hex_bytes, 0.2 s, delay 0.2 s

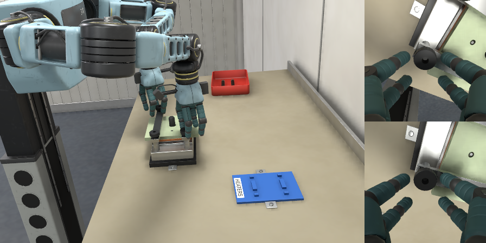R -15 433 879, 0 100 0, -25 0 97, 37, tips 18 -27 131, 19 26 131, -19 26 131, -19 -26 131. L -128 434 1045, -1 100 0, 42 0 -91, 37, tips 18 27 131, 19 -27 131, -19 -27 131, -19 26 131. Base. Camera 530, -4 42 91, 100 9 0

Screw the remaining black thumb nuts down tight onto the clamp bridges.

8158658037FD80225BABF80080080080080080080080080080080080081A86A8007FC7F926AAA4800800800800800800800800800800800800800800800
